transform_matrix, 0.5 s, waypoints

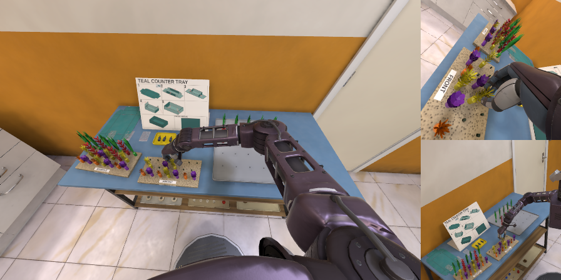R 495 85 96, 0 0 -100, 51 86 0, 14, tips 13 26 104, 20 53 105, 5 52 105, -8 36 47, -18 35 42. Base. Head -12 50. Camera 127 -17 647, 63 -13 -77, -20 -98 0
matrix: -0.862 0.507 0.002 0.495 0.507 0.862 -0.001 0.085 -0.002 0.000 -1.000 0.096; gripper: 0.014; thumb: 0.013 0.026 0.104; index: 0.020 0.053 0.105; middle: 0.005 0.052 0.105; ring: -0.008 0.036 0.047; little: -0.018 0.035 0.042
base: 0.000 0.000 0.000
head: -0.203 0.872

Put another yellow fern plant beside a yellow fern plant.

matrix: -0.862 0.507 0.002 0.493 0.507 0.862 -0.001 0.085 -0.003 0.000 -1.000 0.101; gripper: 0.027; thumb: 0.012 0.019 0.105; index: 0.020 0.060 0.105; middle: 0.005 0.061 0.106; ring: -0.008 0.035 0.047; little: -0.018 0.036 0.043
